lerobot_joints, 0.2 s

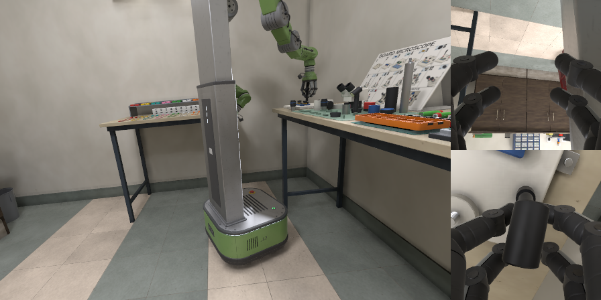R joints -25 27 18 44 145 108 80, 560 22 892, 0 0 -100, 1 100 0, 9, tips 18 -12 146, 18 13 146, -18 4 146, -18 -5 146. L joints -9 -44 24 72 144 115 -126, -11 205 731, -67 8 -74, -11 -99 0, 50, tips 18 33 147, 18 -33 147, -18 -33 147, -18 33 147. Torso joints 840. Base. Camera -538 -1068 943, 38 89 -26, 91 -41 -8
{"right_j1.pos": -24.7, "right_j2.pos": 27.2, "right_j3.pos": 18.2, "right_j4.pos": 43.9, "right_j5.pos": 145.1, "right_j6.pos": 108.4, "right_j7.pos": 80.2, "right_grip.pos": 7, "right_thumb_x.pos": 18.3, "right_thumb_y.pos": -12.5, "right_thumb_z.pos": 145.8, "right_index_x.pos": 18.4, "right_index_y.pos": 12.9, "right_index_z.pos": 145.6, "right_middle_x.pos": -18.4, "right_middle_y.pos": 4.3, "right_middle_z.pos": 146.0, "right_ring_x.pos": -18.4, "right_ring_y.pos": -5.2, "right_ring_z.pos": 145.7, "left_j1.pos": -9.1, "left_j2.pos": -43.8, "left_j3.pos": 23.5, "left_j4.pos": 72.1, "left_j5.pos": 143.5, "left_j6.pos": 115.2, "left_j7.pos": -125.8, "left_grip.pos": 39, "left_thumb_x.pos": 18.4, "left_thumb_y.pos": 33.0, "left_thumb_z.pos": 146.5, "left_index_x.pos": 18.4, "left_index_y.pos": -32.8, "left_index_z.pos": 146.9, "left_middle_x.pos": -18.4, "left_middle_y.pos": -32.8, "left_middle_z.pos": 146.9, "left_ring_x.pos": -18.4, "left_ring_y.pos": 32.8, "left_ring_z.pos": 146.9, "t1.pos": 839.7, "forward.pos": 0.0, "left.pos": 0.0, "turn_left.pos": 0.0}

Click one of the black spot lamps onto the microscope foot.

{"right_j1.pos": -24.5, "right_j2.pos": 27.6, "right_j3.pos": 17.5, "right_j4.pos": 43.9, "right_j5.pos": 145.3, "right_j6.pos": 108.1, "right_j7.pos": 84.0, "right_grip.pos": 0, "right_thumb_x.pos": 18.3, "right_thumb_y.pos": 9.9, "right_thumb_z.pos": 134.3, "right_index_x.pos": 18.4, "right_index_y.pos": -19.0, "right_index_z.pos": 127.2, "right_middle_x.pos": -18.4, "right_middle_y.pos": -28.8, "right_middle_z.pos": 123.5, "right_ring_x.pos": -18.4, "right_ring_y.pos": 27.3, "right_ring_z.pos": 124.2, "left_j1.pos": -9.1, "left_j2.pos": -43.8, "left_j3.pos": 23.5, "left_j4.pos": 72.1, "left_j5.pos": 143.5, "left_j6.pos": 115.2, "left_j7.pos": -125.8, "left_grip.pos": 40, "left_thumb_x.pos": 18.4, "left_thumb_y.pos": 32.9, "left_thumb_z.pos": 146.5, "left_index_x.pos": 18.4, "left_index_y.pos": -33.1, "left_index_z.pos": 147.0, "left_middle_x.pos": -18.4, "left_middle_y.pos": -33.1, "left_middle_z.pos": 147.0, "left_ring_x.pos": -18.4, "left_ring_y.pos": 33.1, "left_ring_z.pos": 147.0, "t1.pos": 839.7, "forward.pos": 0.0, "left.pos": 0.0, "turn_left.pos": 0.0}
